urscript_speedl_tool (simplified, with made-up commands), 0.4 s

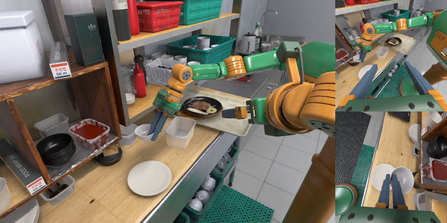R -66 413 542, -45 85 -28, -80 -25 54, 6. L 163 228 376, -4 54 84, 100 -4 7, 80. Camera 623, -2 51 86, 100 4 0

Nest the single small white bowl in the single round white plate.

right: speedl(in_tool([-0.015, -0.011, 0.034, 0.00, 0.02, -0.01]), a=5)
right: rq_move(255)
left: speedl(in_tool([-0.039, 0.001, 0.024, 0.00, 0.00, 0.00]), a=5)
left: rq_move(0)
